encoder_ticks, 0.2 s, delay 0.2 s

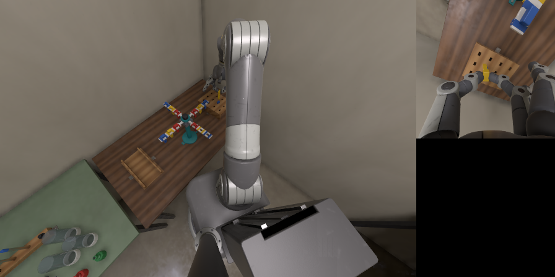R joints 18 38 -3 83 -13 68 -94, 662 -202 242, 5 4 -100, 61 79 6, 7, tips 0 -16 175, 30 97 175, 0 15 177, -30 97 175. Torso joints 756. Base. Camera 3 133 868, 47 -18 -86, -36 -93 0
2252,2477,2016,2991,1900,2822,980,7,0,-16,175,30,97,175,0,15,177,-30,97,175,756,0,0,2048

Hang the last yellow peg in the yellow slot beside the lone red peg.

2251,2317,2078,3188,1875,2800,795,0,0,5,166,30,94,177,0,-15,162,-30,95,176,756,0,0,2048
